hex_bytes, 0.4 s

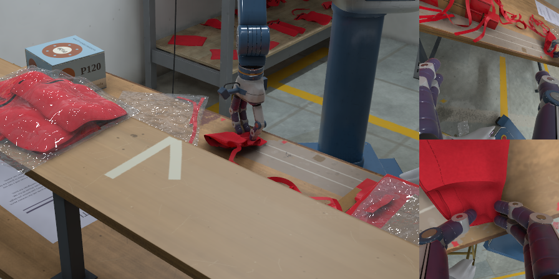R 106 820 1486, -1 100 0, -53 -1 85, 23, tips 0 -26 145, 12 14 146, -12 14 146. L 594 686 1424, -66 57 -49, -73 -33 60, 126, tips 0 75 145, 12 -74 147, -12 -74 147. Camera 1598, 1 49 87, 100 -2 0

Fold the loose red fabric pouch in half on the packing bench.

7FE842814800800800DDE8007F28078007C38078007C2807800800800800800800000800800800800800800800800800
